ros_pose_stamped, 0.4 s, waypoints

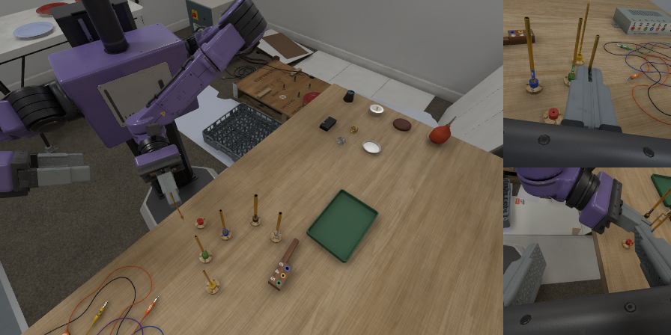R 362 -222 192, 11 88 -47, 90 11 41, 94. L 493 -100 112, 96 -17 -24, -18 -98 0, 2. Camera 808 -123 572, -49 37 -79, 60 80 0
right_pose: {position: {x: 0.3619, y: -0.2224, z: 0.1924}, orientation: {x: -0.485, y: -0.706, z: -0.457, w: 0.239}}
right_gripper: {position: 0.0940}
left_pose: {position: {x: 0.4929, y: -0.1003, z: 0.1121}, orientation: {x: 0.785, y: -0.070, z: 0.613, w: 0.054}}
left_gripper: {position: 0.0017}

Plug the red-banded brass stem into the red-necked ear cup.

right_pose: {position: {x: 0.3624, y: -0.2226, z: 0.1924}, orientation: {x: -0.485, y: -0.707, z: -0.456, w: 0.239}}
left_pose: {position: {x: 0.5074, y: -0.0710, z: 0.1041}, orientation: {x: 0.785, y: -0.069, z: 0.613, w: 0.054}}
left_gripper: {position: 0.0000}
